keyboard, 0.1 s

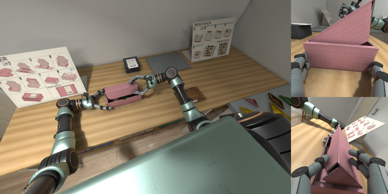R -74 470 401, -94 30 -14, -28 -50 82, 43, tips 0 -32 146, 12 29 147, -12 29 146. L -249 560 375, 91 21 36, 37 0 -93, 126, tips 0 74 144, 12 -76 145, -12 -75 145. Base. Head -22 55. Camera 583, 0 82 57, 100 0 0

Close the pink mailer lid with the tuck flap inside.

R> f4 s2 i1 x3 middle 0 -1 0 L> x9
